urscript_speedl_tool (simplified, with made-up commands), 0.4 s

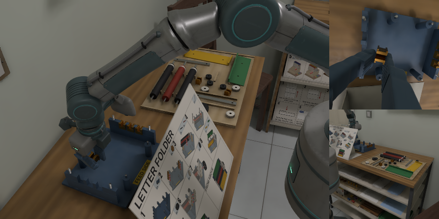R -201 691 609, -5 98 19, 54 -13 83, 18. Base. Camera 816, -2 65 76, 100 3 0

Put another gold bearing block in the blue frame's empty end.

speedl(in_tool([-0.011, -0.090, 0.050, 0.00, 0.02, -0.31]), a=5)
rq_move(231)
set_base([0.000, 0.000, 0.000])
